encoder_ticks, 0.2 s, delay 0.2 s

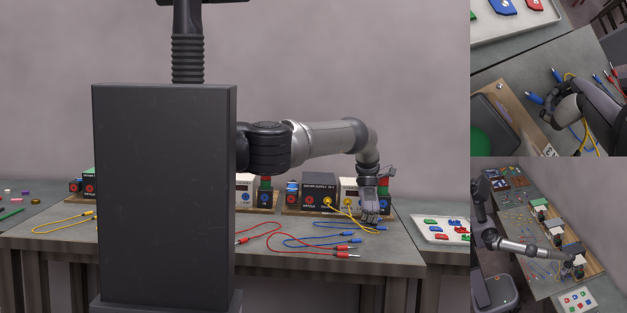R joints 96 45 44 42 122 79 -18, 533 -438 1, 41 5 -91, -90 -12 -41, 0, tips 14 34 88, 17 41 89, 5 37 54, -9 36 48. Torso joints 707. Base. Camera -902 -233 469, 97 14 -19, 14 -99 1
3138,2557,2549,2526,3431,2947,1840,0,14,34,88,17,41,89,5,37,54,-9,36,48,707,0,0,2048

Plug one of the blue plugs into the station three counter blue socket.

3113,2546,2555,2498,3440,2944,1826,18,14,19,91,14,64,92,5,36,62,-9,34,55,707,0,0,2048
